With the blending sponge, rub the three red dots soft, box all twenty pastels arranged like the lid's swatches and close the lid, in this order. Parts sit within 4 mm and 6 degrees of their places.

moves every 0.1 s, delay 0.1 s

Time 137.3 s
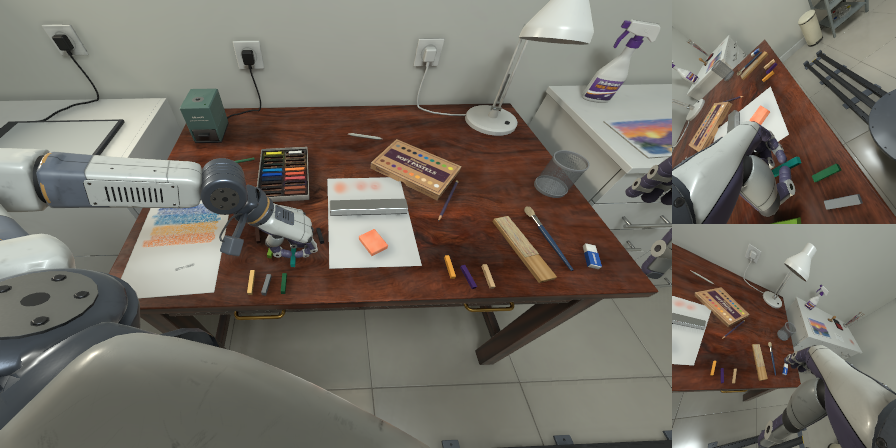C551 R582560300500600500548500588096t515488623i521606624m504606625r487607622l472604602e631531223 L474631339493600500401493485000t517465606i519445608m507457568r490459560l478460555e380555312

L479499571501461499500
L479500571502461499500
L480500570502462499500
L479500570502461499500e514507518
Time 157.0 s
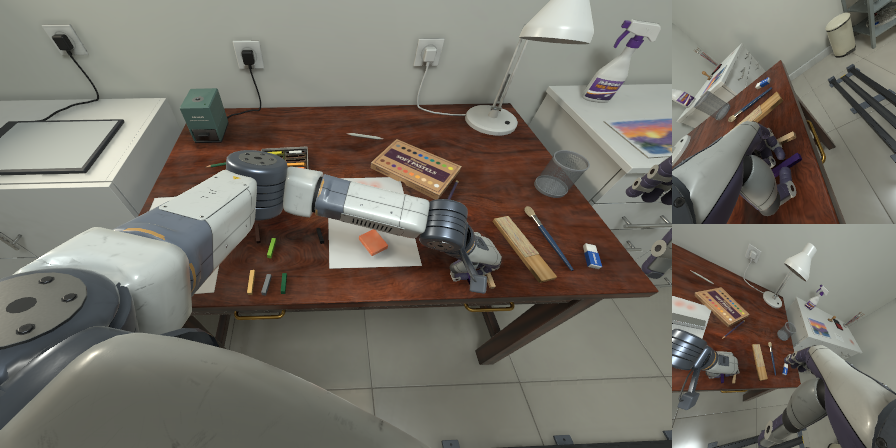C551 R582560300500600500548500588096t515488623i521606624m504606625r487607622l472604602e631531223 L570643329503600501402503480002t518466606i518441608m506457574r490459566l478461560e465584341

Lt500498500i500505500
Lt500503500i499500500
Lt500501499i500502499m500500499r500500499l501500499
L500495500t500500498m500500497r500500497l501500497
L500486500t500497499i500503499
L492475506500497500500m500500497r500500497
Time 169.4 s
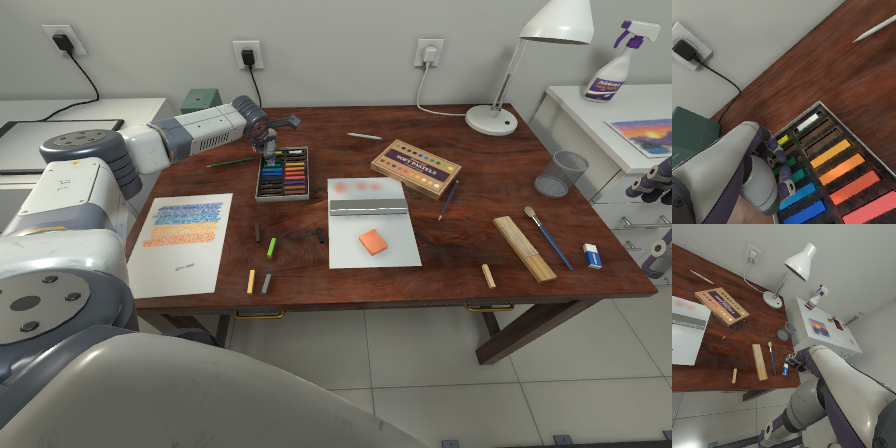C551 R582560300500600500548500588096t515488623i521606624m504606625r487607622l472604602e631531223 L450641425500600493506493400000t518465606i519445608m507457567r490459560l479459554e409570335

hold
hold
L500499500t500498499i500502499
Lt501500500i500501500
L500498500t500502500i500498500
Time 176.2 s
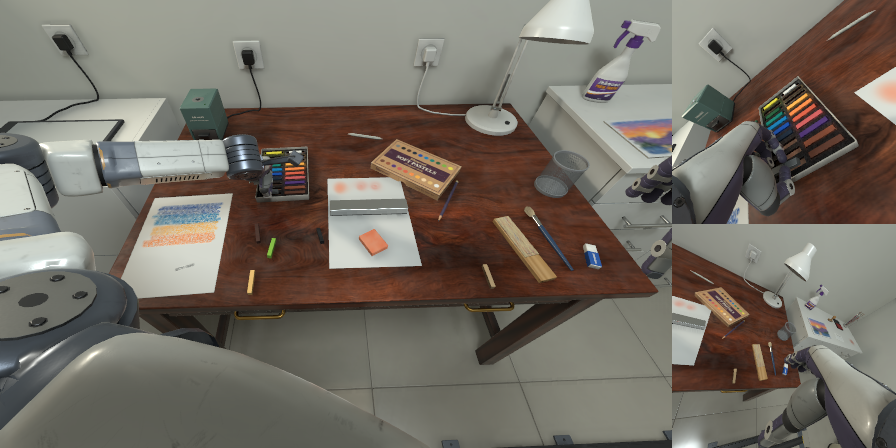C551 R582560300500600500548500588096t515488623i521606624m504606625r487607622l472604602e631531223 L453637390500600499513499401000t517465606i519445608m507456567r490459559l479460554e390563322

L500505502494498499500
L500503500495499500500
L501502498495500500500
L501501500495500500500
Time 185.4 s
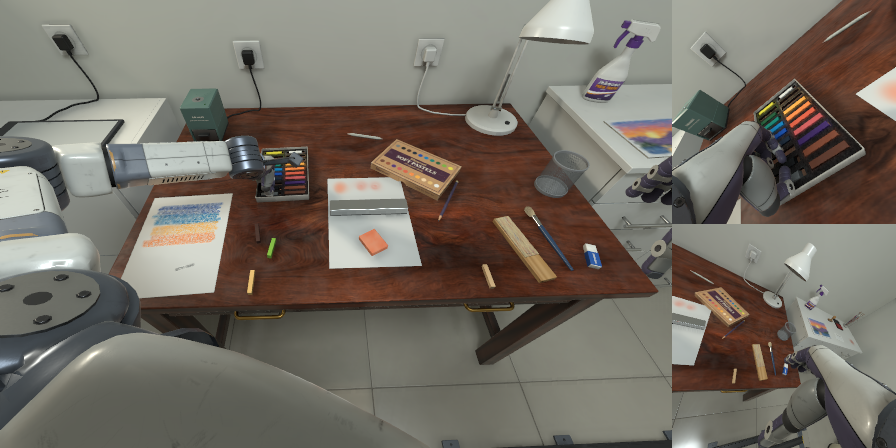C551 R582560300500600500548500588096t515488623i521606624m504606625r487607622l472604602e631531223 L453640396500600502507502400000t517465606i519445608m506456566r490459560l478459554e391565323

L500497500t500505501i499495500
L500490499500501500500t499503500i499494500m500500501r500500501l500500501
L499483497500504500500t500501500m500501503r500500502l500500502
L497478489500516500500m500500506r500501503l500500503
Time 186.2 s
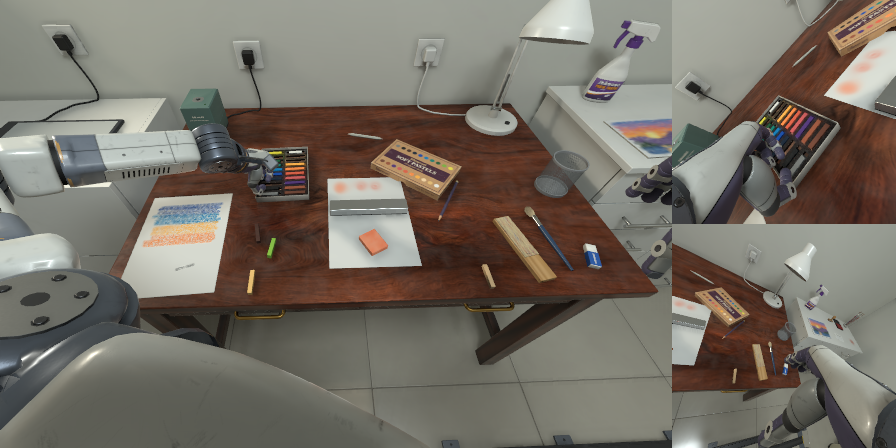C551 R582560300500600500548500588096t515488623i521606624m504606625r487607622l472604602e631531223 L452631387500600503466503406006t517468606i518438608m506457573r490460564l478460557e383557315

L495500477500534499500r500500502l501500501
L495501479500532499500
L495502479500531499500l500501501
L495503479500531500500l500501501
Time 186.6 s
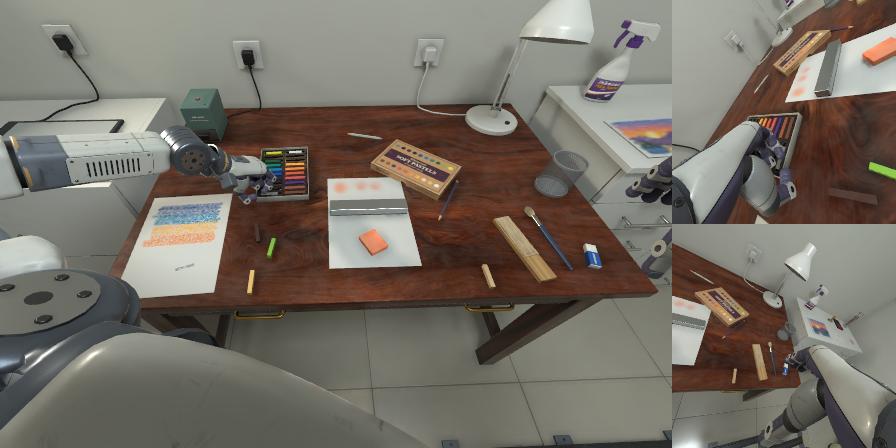C551 R582560300500600500548500588096t515488623i521606624m504606625r487607622l472604602e631531223 L449631378502600502427503432005t517468606i518438608m506457574r490460566l479460558e378552308

L496505479500531500500
L497507481500530499500
L498510485500524499500
L498512489500516500500
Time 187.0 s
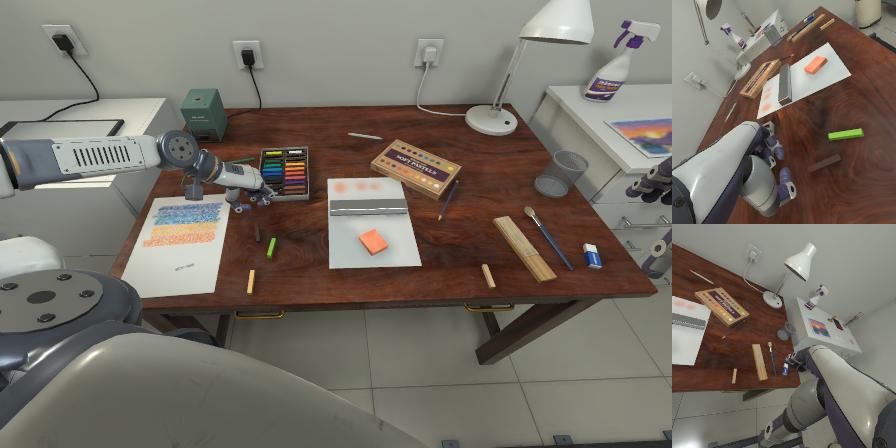C551 R582560300500600500548500588096t515488623i521606624m504606625r487607622l472604602e631531223 L448633370503600501406503467005t517468606i518438608m506457574r490460566l478461559e377551306

L499511493500509500500
L499507498
L500503500
hold
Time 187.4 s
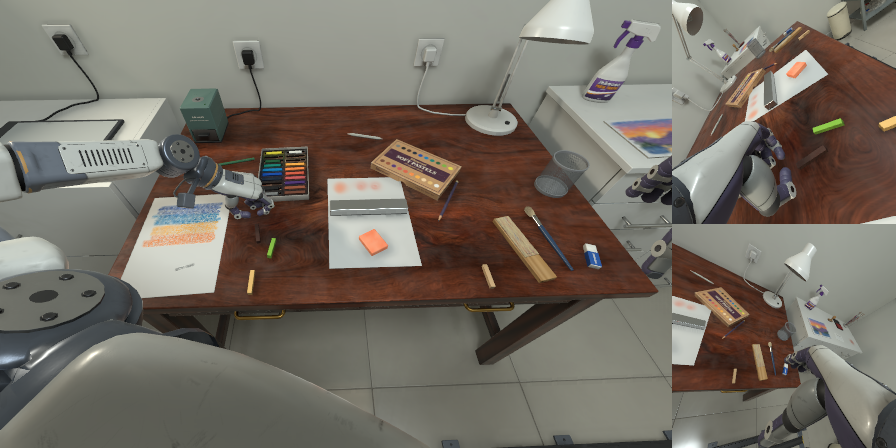C551 R582560300500600500548500588096t515488623i521606624m504606625r487607622l472604602e631531223 L447636368503600501403503478005t517468606i518438608m506457574r490460566l478461559e377552307

hold
L502504492
L504508484
L505512479
L504512480
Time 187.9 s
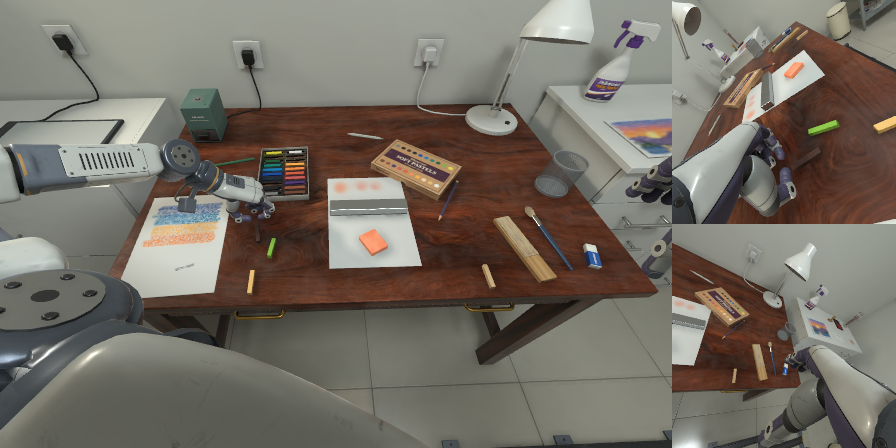C551 R582560300500600500548500588096t515488623i521606624m504606625r487607622l472604602e631531223 L448638365503600501403503478005t517468606i518438608m506457574r490460566l478461559e377552307

L503511486
L502508492
L501505497
hold
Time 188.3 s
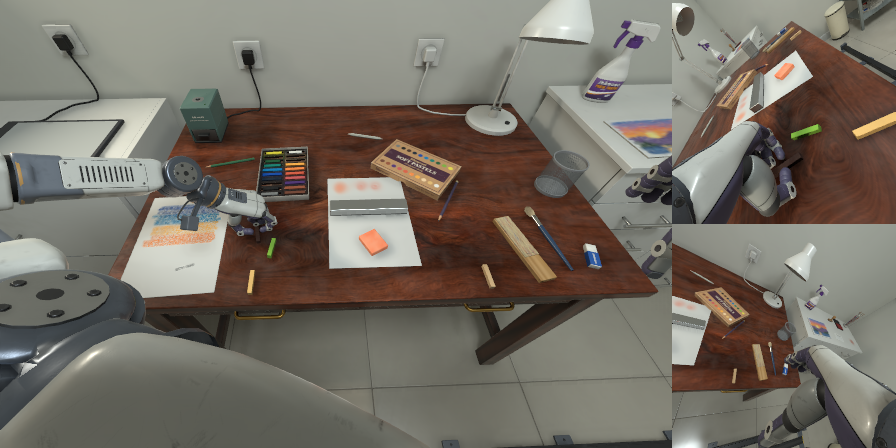C551 R582560300500600500548500588096t515488623i521606624m504606625r487607622l472604602e631531223 L449642359503600501403503478005t517468606i518438608m506457574r490460566l478461559e377552306

hold
hold
Lt500495500i500505500
hold
Li501505500
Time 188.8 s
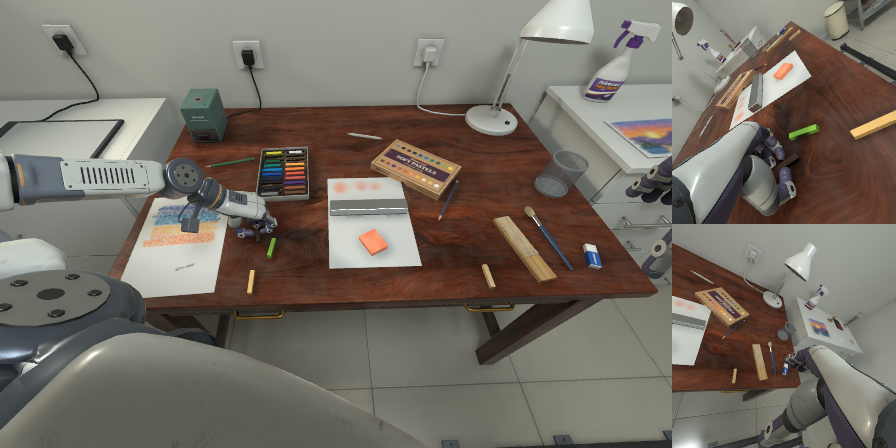C551 R582560300500600500548500588096t515488623i521606624m504606625r487607622l472604602e631531223 L450643359503600501403503478000t517464606i518442608m506457574r490460566l478461559e377552306

Li501506500
Lt500502499i500502498
Lt500500498i500503497m500500497r500499498l501500498
L500495500i500501498r500500497
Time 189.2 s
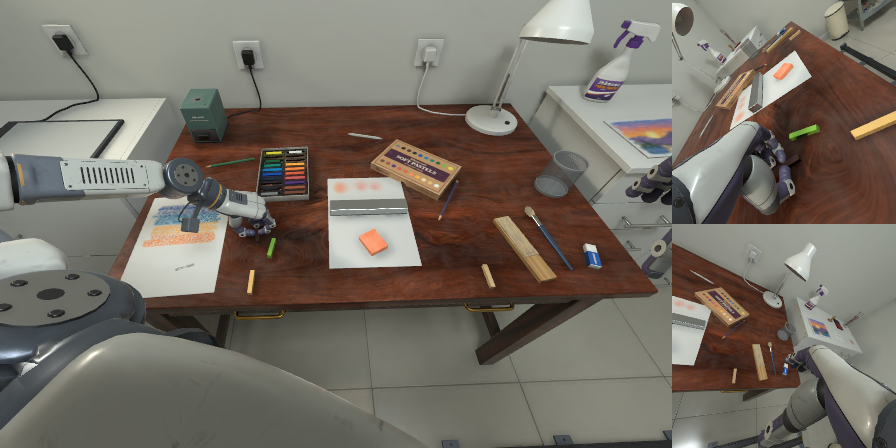C551 R582560300500600500548500588096t515488623i521606624m504606625r487607622l472604602e631531223 L450643359503600501403503478000t517465606i519444608m506457574r490460566l478461559e377552306

L500485500t501496499i501503500m500500497l501500497
L501474507500493500500m500500497r500500497
L501468520499480500500m500500497r500500497l500500498
L502472530499470500500i500503498m500500497l500500498
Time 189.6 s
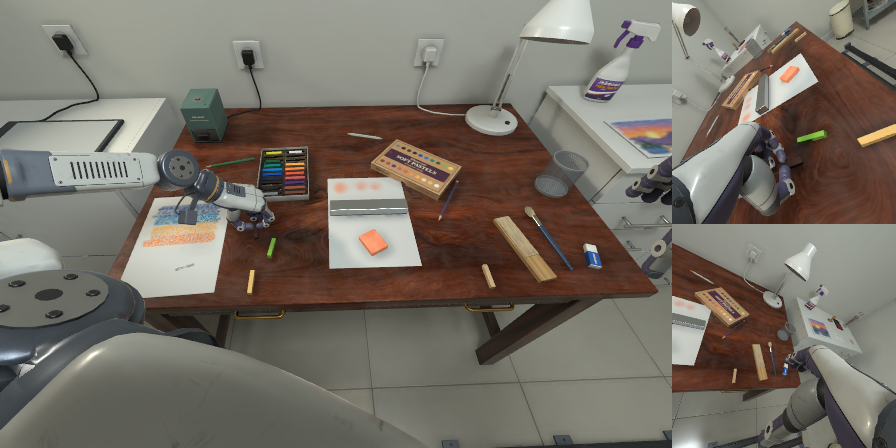C551 R582560300500600500548500588096t515488623i521606624m504606625r487607622l472604602e631531223 L450636360503600501404503472000t518464606i519444609m507457570r490460562l479460556e376550304

L502484533499467501500i500504498m500500497r500499498l500499498
L503493532499466501500m500499498
L503498532499466500500
L503499534500465500500
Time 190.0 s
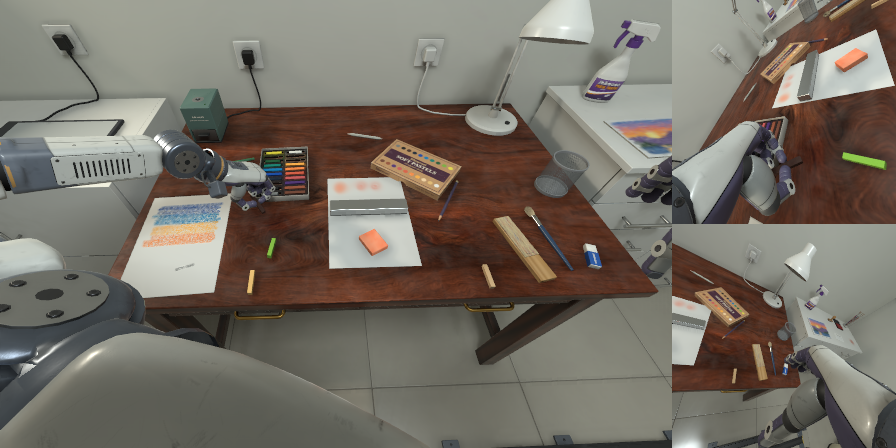C551 R582560300500600500548500588096t515488623i521606624m504606625r487607622l472604602e631531223 L451629373502600501426502432000t518465607i519445609m507456567r490459560l479459554e376550305

L502500536500464501500
L503501539500461501500
L503503540499459501500r500499499e524519531
L503506538499461501500
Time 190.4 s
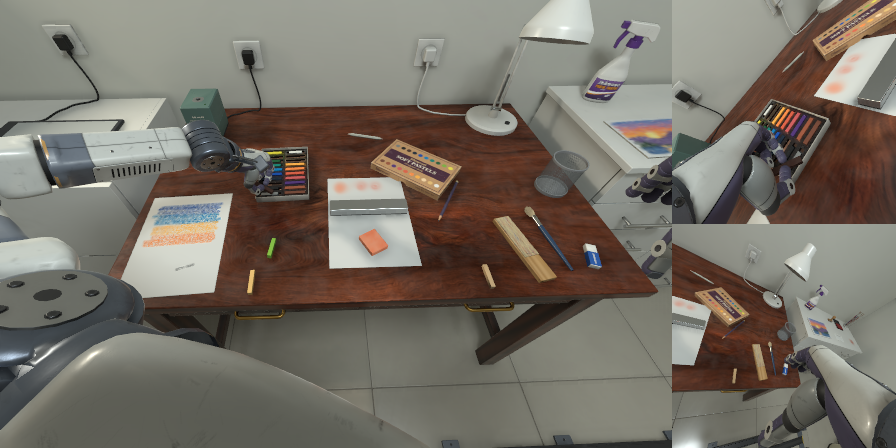C551 R582560300500600500548500588096t515488623i521606624m504606625r487607622l472604602e631531223 L452630388501600501469501405000t518465607i519445609m507456567r490459560l479459554e381556312

L502510532500467501500
L501517521500477501500
L501518512500487501500
L500514505
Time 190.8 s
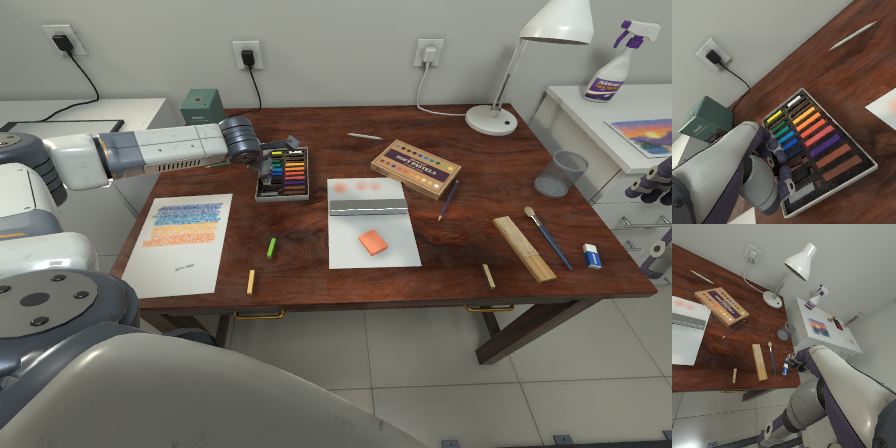C551 R582561300500600500548500588096t515488623i521606624m504606625r487607622l472604602e631531223 L452634399500600500509500400000t518465607i519445609m507456567r490458559l479459554e391563323

L500508501500498500500
hold
hold
L500501500
L500503501499500500500
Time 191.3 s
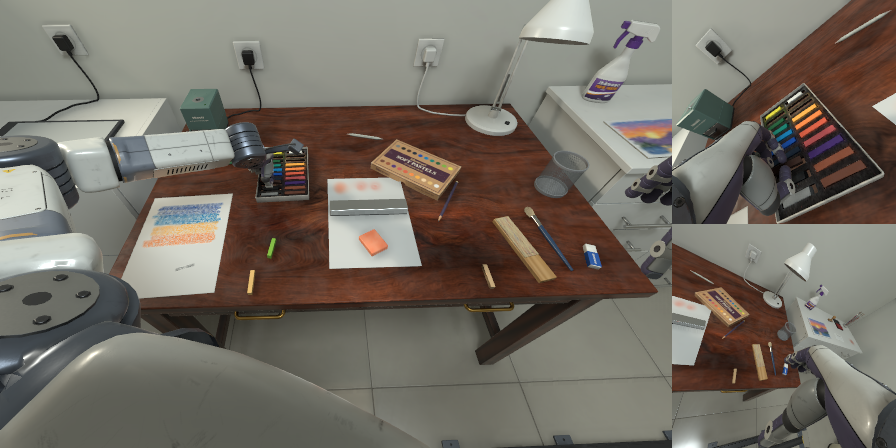C551 R582561300500600500548500588096t515488623i521606624m504606625r487607622l472604602e631531223 L452637400500600500512500401000t518465607i519445609m507456567r490458559l479459554e393565325

L500506502497499500500
L500506502
L500505501
L500503499
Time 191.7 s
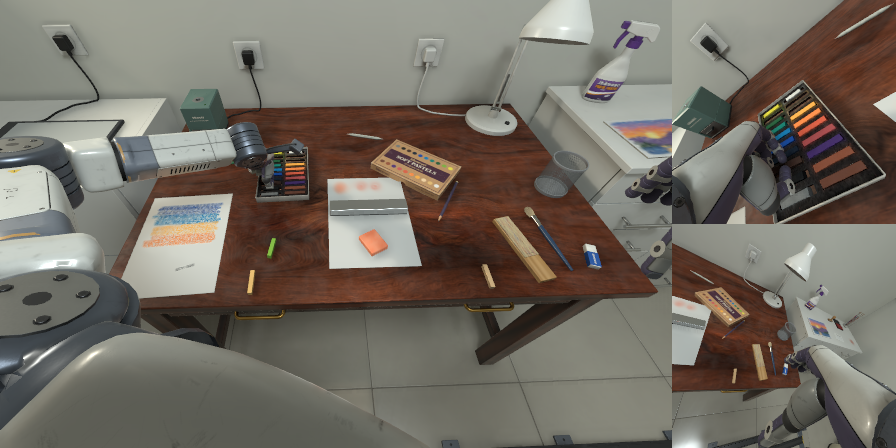C551 R582561300500600500548500588096t515488623i521606624m504606625r487607622l472604602e631531223 L452639401500600498513498401000t518465607i519445609m507456567r490458559l479459554e394566325

L501502498
L501502500
L501502502
L499502501
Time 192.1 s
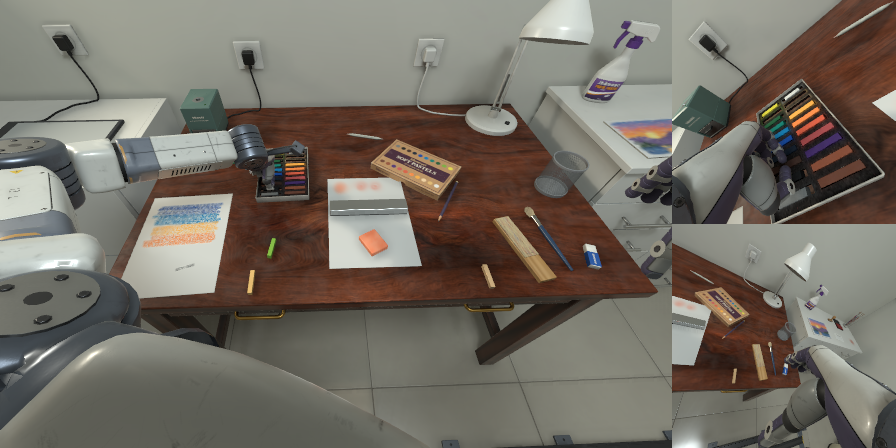C551 R582561300500600500548500588096t515488623i521606624m504606625r487607622l472604602e631531223 L453640400500600498513498401000t518465607i519445609m507456567r490458559l479459554e395567326

L498501499
hold
L500501500
hold
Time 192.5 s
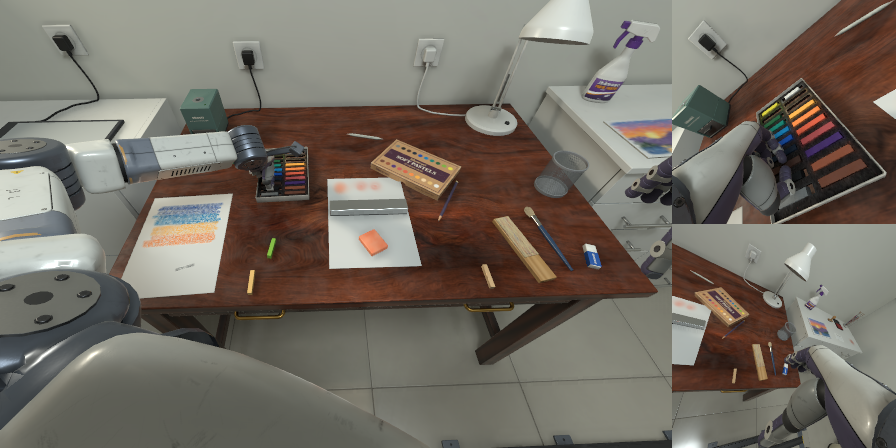C551 R582561300500600500548500588096t515488623i521606624m504606625r487607622l472604602e631531223 L452640400500600498513498401000t518465607i519445608m507456567r490458559l479459554e394567325

hold
L500500500i500503498
Lt500498499i500501499
L500499500t500501500i500499500
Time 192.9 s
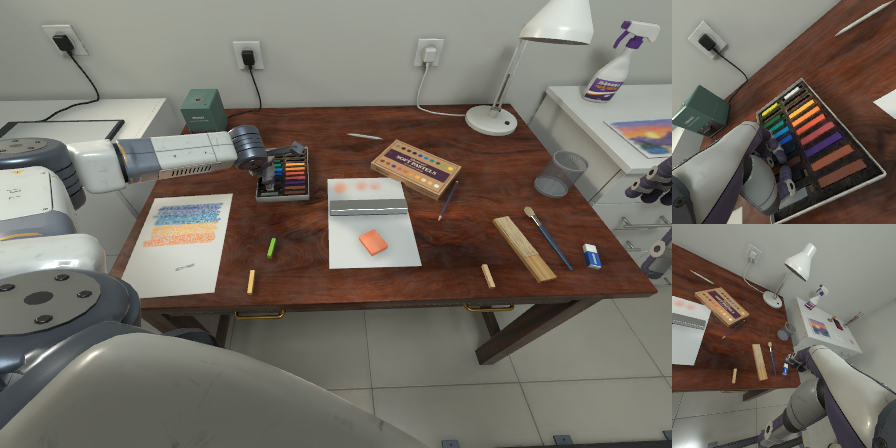C551 R582561300500600500548500588096t515488623i521606624m504606625r487607622l472604602e631531223 L452640400500600498513498401000t518465607i519445608m507456567r490458559l479459554e394567326

L500498500t500503500i500498500
L500496500t500505500i499495500
L502489499500501500500t500502500i499494500m500500502r500500502l500500502
L507480497500503500500r500501504l500502503
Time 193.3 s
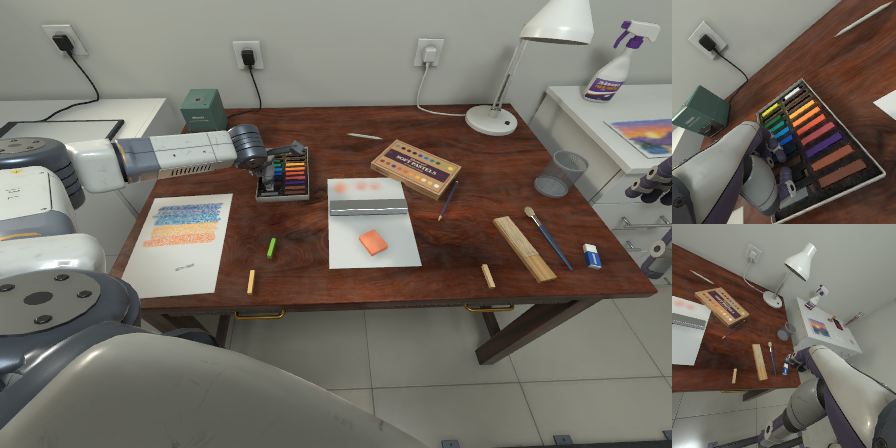C551 R582561300500600500548500588096t515488623i521606624m504606625r487607622l472604602e631531223 L452640400500600498513498401003t518467607i518443608m507456567r490458559l479459554e394567325

L527476487500510500500m500500502r500501505
L549479476500518499500m500500502r500501504l501501503
L566487468501525499500m500501505e513502511
L572495465501527499500r500500502e520507515
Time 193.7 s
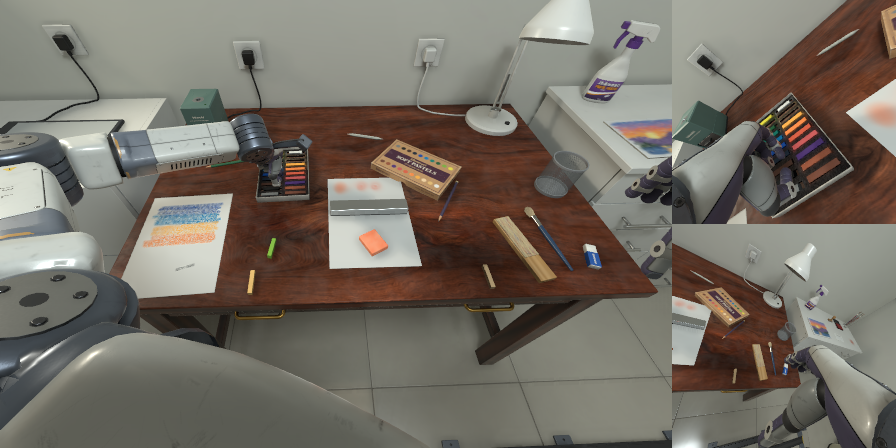C551 R582561300500600500548500588096t515488623i521606624m504606625r487607622l472604602e631531223 L462632396500600498500498400006t518468607i518438608m507456569r490460564l479461557e394565326

L573500464501527500500l500500502e524510517
L574501463500528499500m500500502e529513518
L573501464501528499500l500500501e534512519
L574501464501528499500e538513519
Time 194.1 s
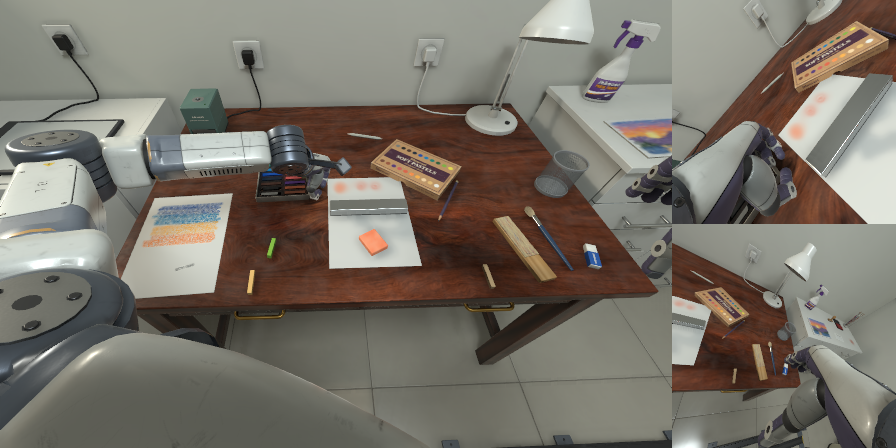C551 R582560300500600500548500588096t515488623i521606624m504606625r487607622l472604602e631530223 L495630379500600499458499409005t518468607i518438608m507457574r490460566l479461560e407570334

L572501464501527499500e542511519
L573500464500528499500
L572500464500527499500
L573500464501527499500
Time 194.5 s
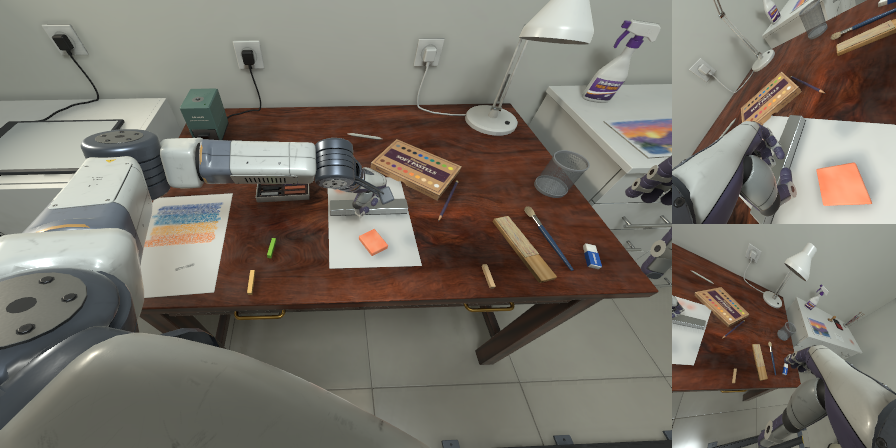C551 R582560300500600500548500588096t515488623i521606624m504606625r487607622l472604602e631531223 L521631367501600500430500428005t518468607i518438608m507457574r490460566l479461560e421573340

L573501464501527498500e559505511
L573501464501528499500
L571500465501527499500
L568501466500526499500
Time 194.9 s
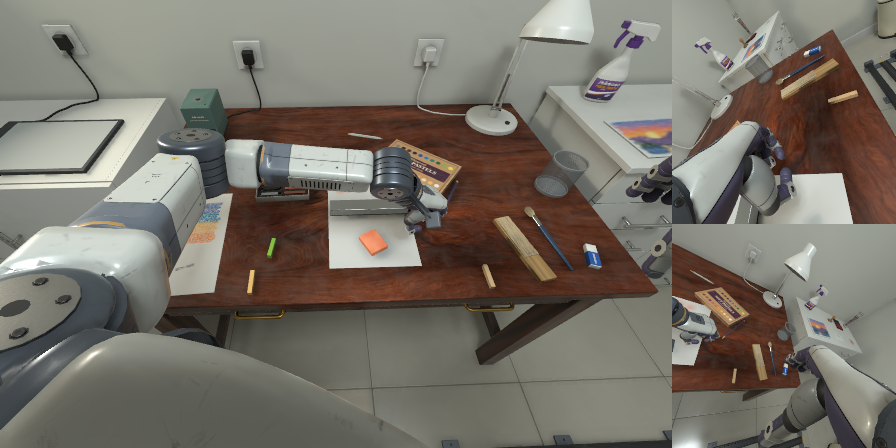C551 R582560300500600500548500588096t515488623i521606624m504606625r487607622l472604602e631531223 L550631352502600500408502460005t518468607i518438608m507457574r490460566l479461560e445576345

L560503470500522499500
L551506475500519499500
L536511483501514499500e535503491
L522514490501508498500
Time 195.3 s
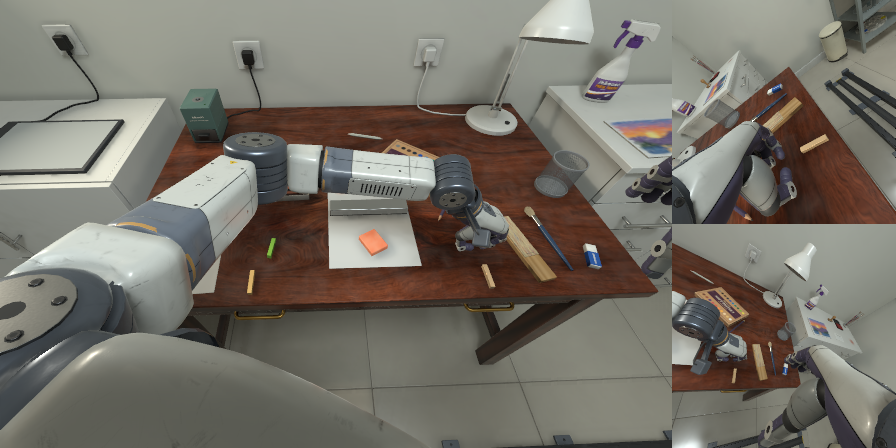C551 R582561300500600500548500588096t515488623i521606624m504606625r487607622l472604602e631531223 L575632339502600500400502491005t518468607i518438608m507457574r490460566l479461560e468577342

L509512496500503499500
L502508499
hold
hold
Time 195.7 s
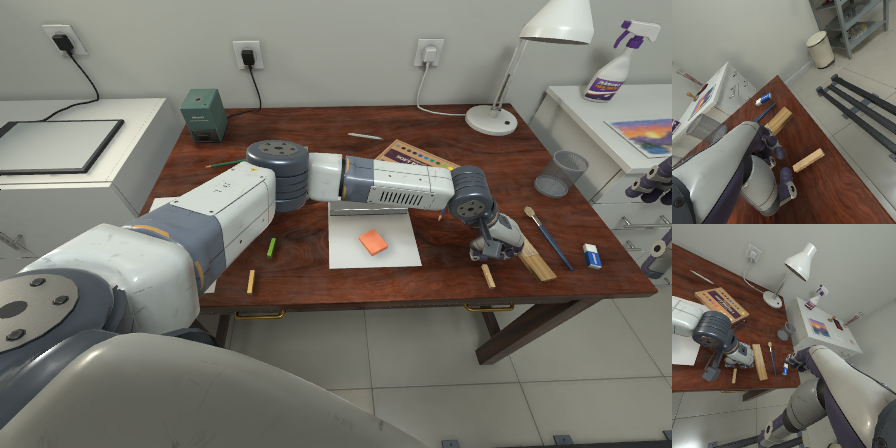C551 R582561300500600500548500588096t515488623i521606624m504606625r487607622l472604602e631531223 L581637337503600500400503499005t518468607i518438608m507457574r490460566l479461560e474579340

hold
L500503493
L500507487
L499511482
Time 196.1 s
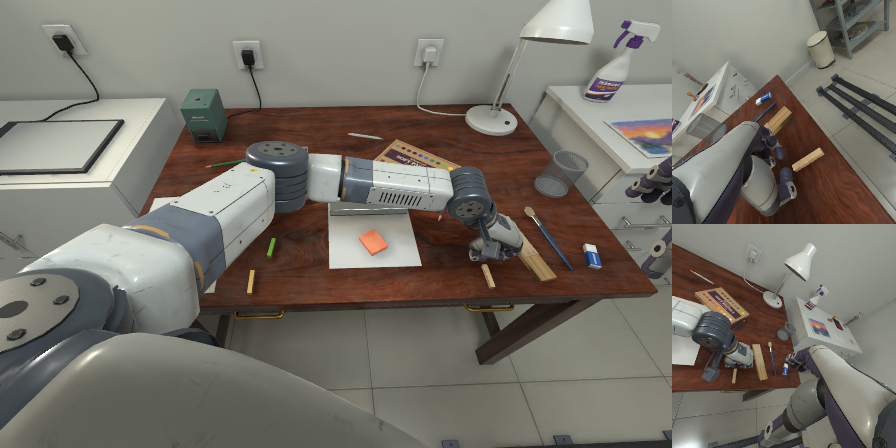C551 R582561300500600500548500588096t515488623i521606624m504606625r487607622l472604602e631531223 L581637336503600500400503499005t518468607i518438608m507457574r490460566l479461560e474579340

L499512483
L499511488
L500508493
L500504498
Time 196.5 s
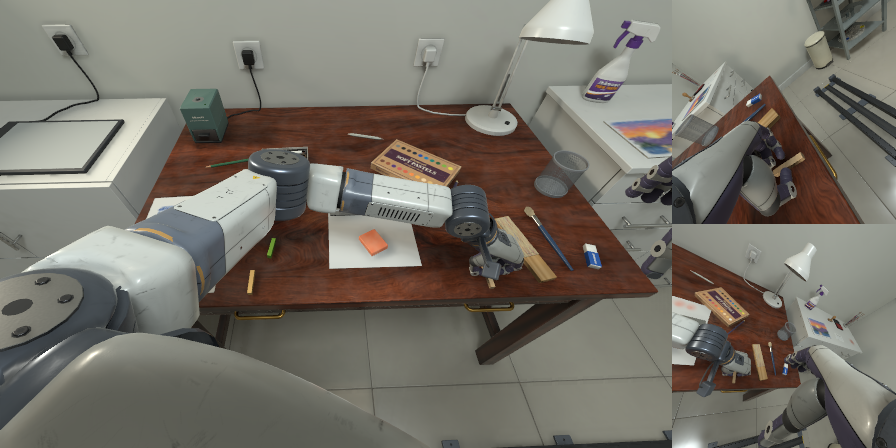C551 R582561300500600500548500588096t515488623i521606624m504606625r487607622l472604602e631531223 L581642330503600500400503499005t518468607i518438608m507457574r490460566l479461560e474582339

hold
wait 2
Lt500495500i501506500
hold
Li501506500
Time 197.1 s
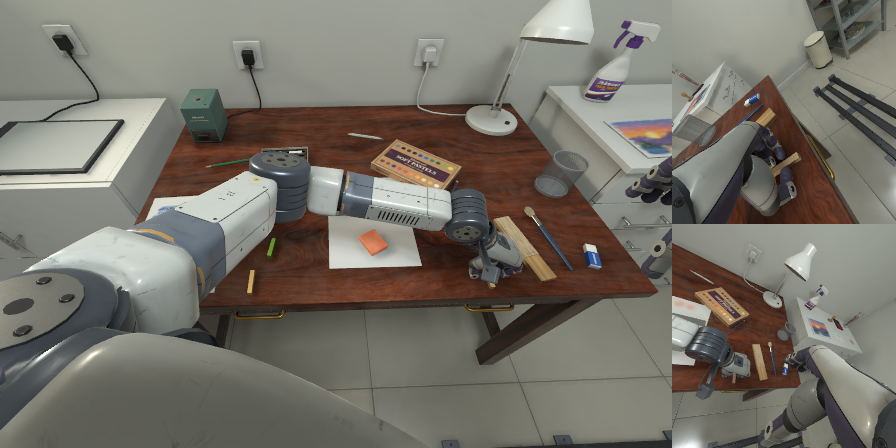C551 R582561300500600500548500588096t515488623i521606624m504606625r487607622l472604602e631531223 L581643329503600500400503499002t518466607i518441608m507457574r490460566l479461560e474583338

Li501506500
Lt500502499i500502499
Lt500500498i500503497m500500498r500500498l500499498
L500495500m500500497r500500497l501500497
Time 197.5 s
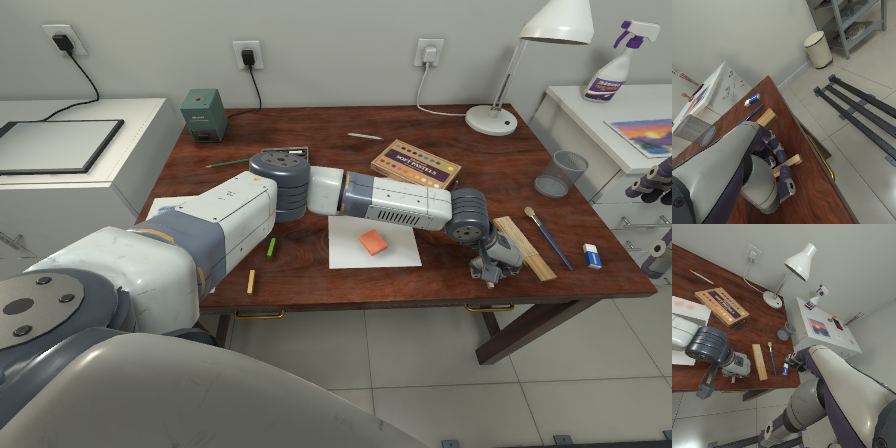C551 R582561300500600500548500588096t515488623i521606624m504606625r487607622l472604602e631531223 L581642329503600500400503499000t518465607i519445609m507457574r490460566l479461560e474583339

L500485500t500496499i500503499m500500497
L492474507500496500500t500496499m500500497r500500497l500500498
L476467520500490500500m500500497r500500497l500500498e474482514
L459471535500483500500m500500497e459484515
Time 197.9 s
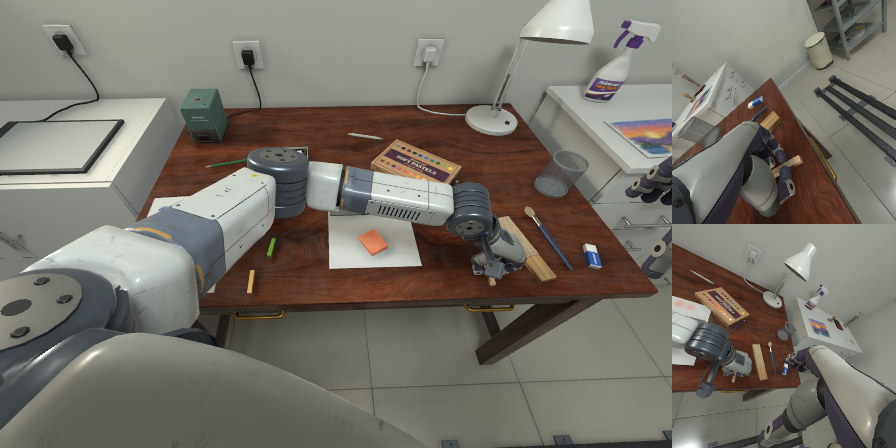C551 R582561300500600500548500588096t515488623i521606624m504606625r487607622l472604602e631531223 L579636331503600500400503495000t517465606i519445608m507457570r491460562l479461556e470579342

L447484545500478500500i501503498m500500497r499499498l500499498e447490512
L441496549499475501500e444496506
L440500551499475501500e445497502
L440500552499475501500e448496499
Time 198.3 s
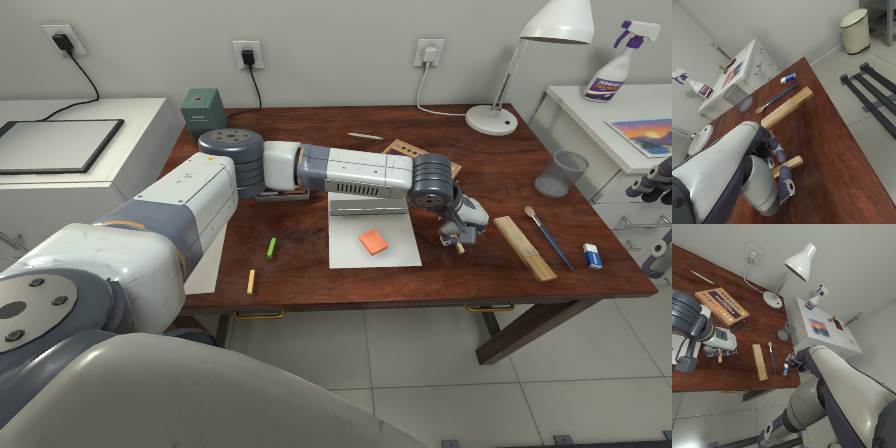C551 R582560300500600500548500588096t515488623i521606624m504606625r487607622l472604602e631531223 L561630346503600501405503469000t517465606i519445608m507457567r490459560l479460554e454576345

L440501550500475501500e452496496
L440500551500474501500e455495494
L440500551500475501500e459493493
L440500551499475501500e463493492
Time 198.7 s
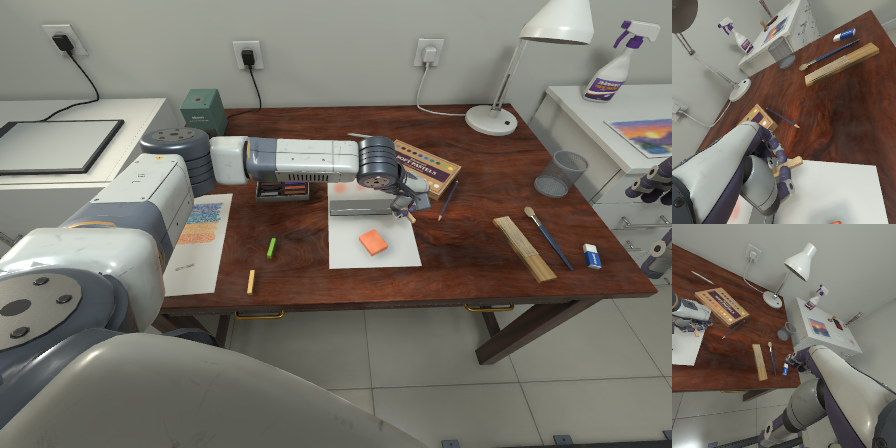C551 R582561300500600500548500588096t515488623i521606624m504606625r487607622l472604602e631531223 L537630367502600501421502438000t517465606i519445608m507457567r490459560l478460554e434575343

L441500550500475500500e469493492
L440500550500474501500
L440500550500475501500
L440500551500475501500
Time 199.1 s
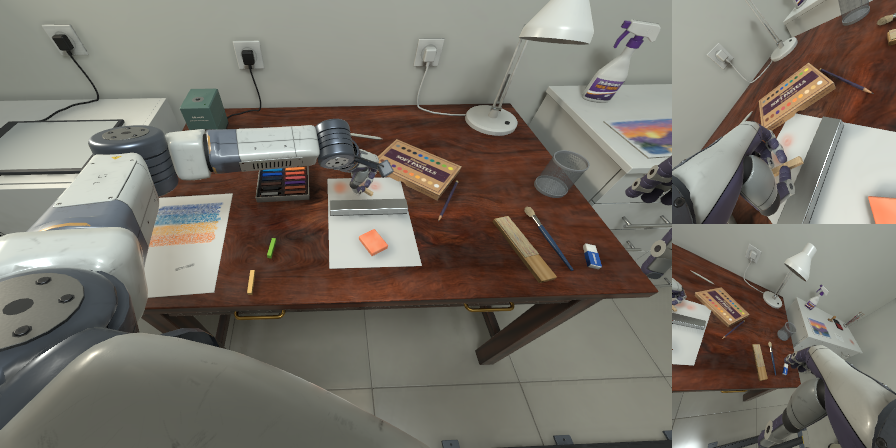C551 R582561300500600500548500588096t515488623i521606624m504606625r487607622l472604602e631531223 L512630387501600501448502415000t517465606i519445608m507457567r490459560l478460554e420572340

L440501551500475501500
L441500550500475500500e490493497
L442500550500475500500
L448501546500478501500
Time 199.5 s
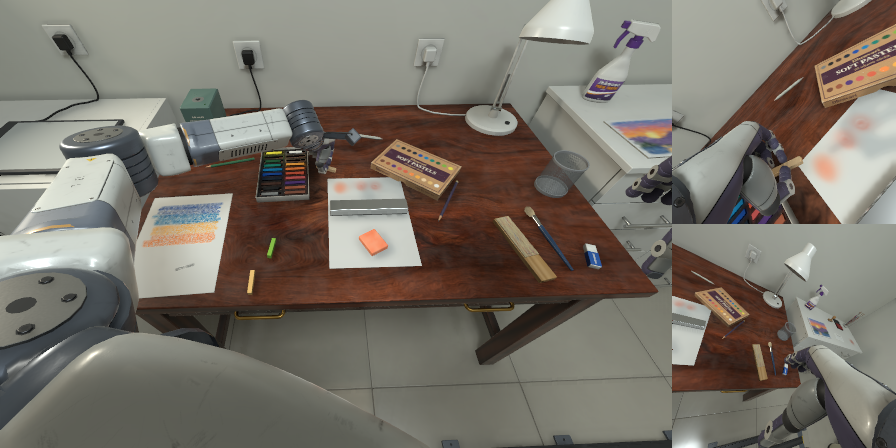C551 R582560300500600500548500588096t515488623i521606624m504606625r487607622l472604602e631531223 L488630408501600500481501402000t517465606i519445608m507457567r490459560l478460554e414570338

L455507538499481501500
L466513529500485501500
L480518517500491501500
L491517508501496500500
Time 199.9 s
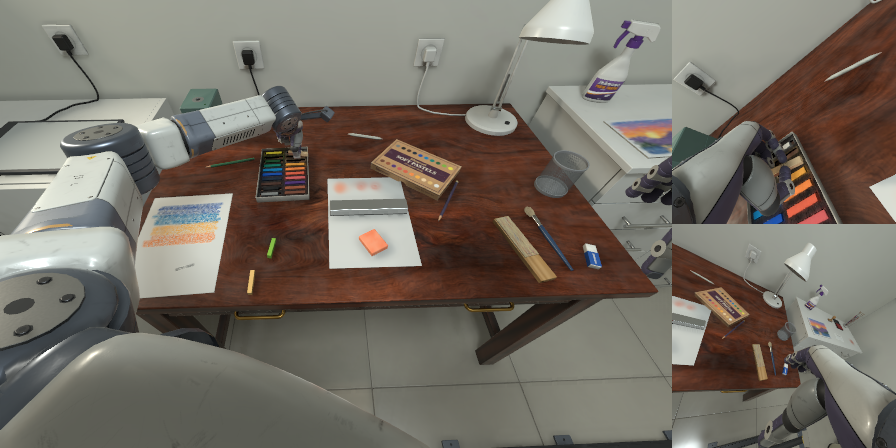C551 R582561300500600500548500588096t515488623i521606624m504606625r487607622l472604602e631531223 L469632424500600500509500400000t517465606i519445608m507457567r490459560l478460554e415570338

L498512503501499500500
L500506500
hold
hold
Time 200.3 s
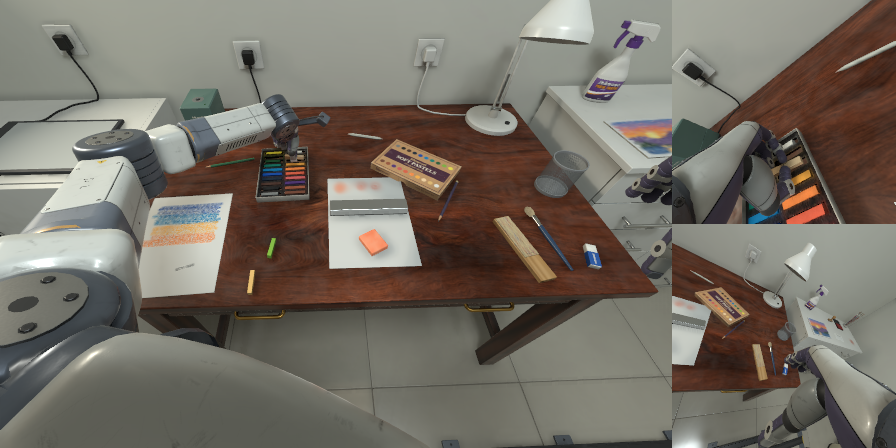C551 R582561300500600500548500588096t515488623i521606624m504606625r487607622l472604602e631531223 L466637426500600500512500401000t517465606i519445608m507457567r490459560l478460554e417573338

hold
L501503500500497500500t501496498m500499499r500499499
L501505500500495500500
L502506501
L500505502
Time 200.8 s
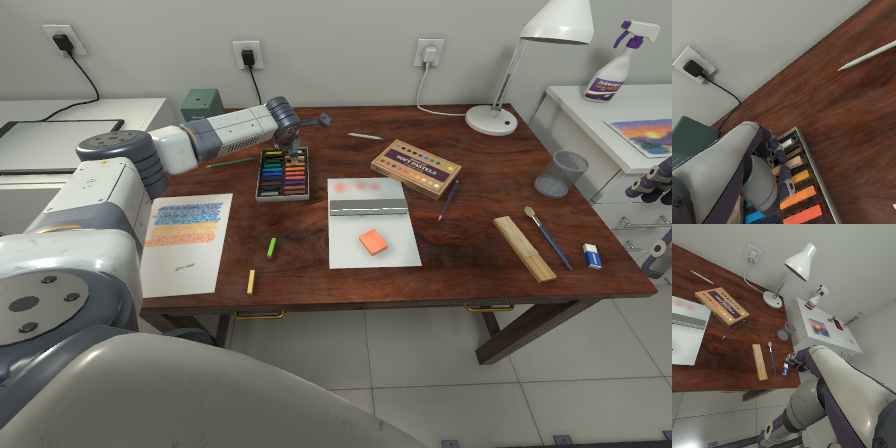C551 R582561300500600500548500588096t515488623i521606624m504606625r487607622l472604602e631531223 L467638426500600500515500401000t518465606i519445608m507456566r490458559l478460554e418573339

L501503500
L501502498
L502501499
L501502501
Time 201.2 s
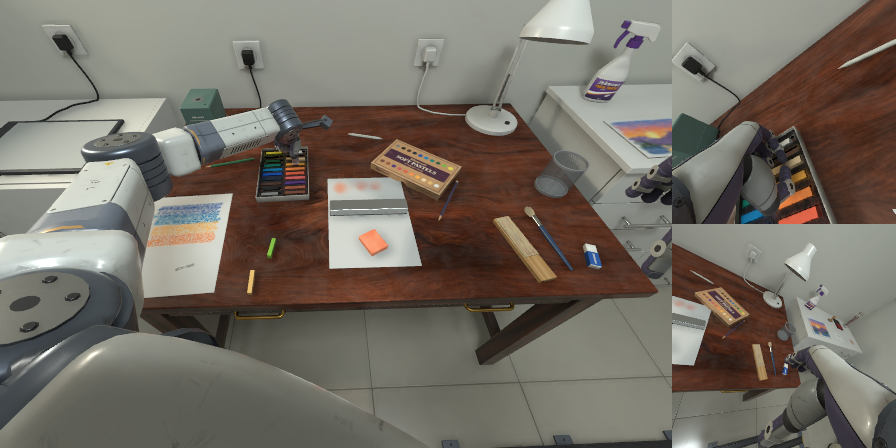C551 R582561300500600500548500588096t515488623i521606624m504606625r487607622l472604602e631531223 L467640426500600501516501401000t518465606i519445608m507456566r490458559l478460554e418574339

L499502501
L497501500
L498501499
hold
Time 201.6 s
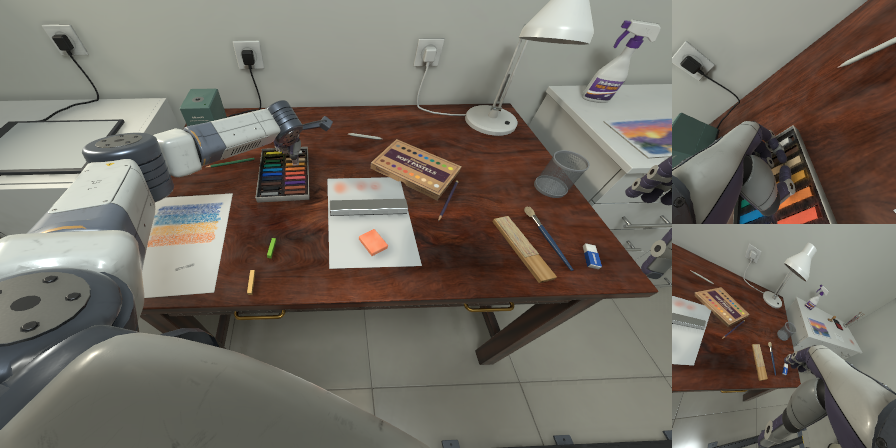C551 R582561300500600500548500588096t515488623i521606624m504606625r487607622l472604602e631531223 L467640426500600500516500401000t518465606i519445608m507456566r490458559l478460554e418574339

L501501500
hold
L501500500
hold
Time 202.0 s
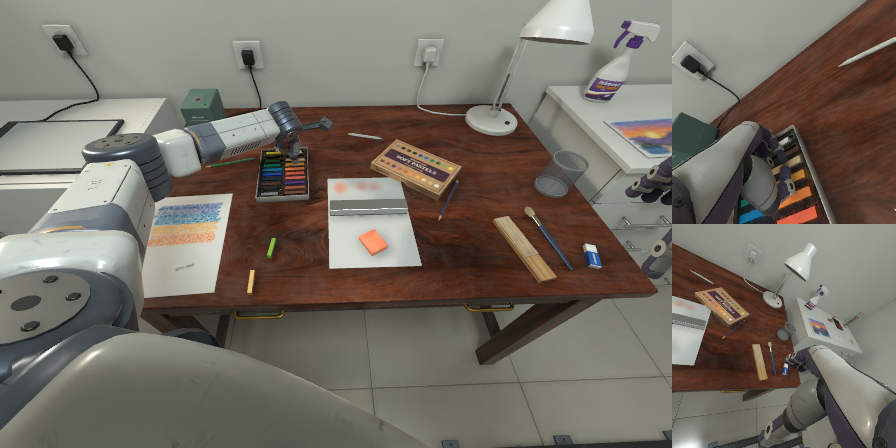C551 R582561300500600500548500588096t515488623i521606624m504606625r487607622l472604602e631531223 L467640426500600500516500401000t518465606i519445608m507456566r490458559l478460554e418574339

hold
L500499500t501499499i500502499
L500498500t501500500i500501500
Lt500502500i500498500
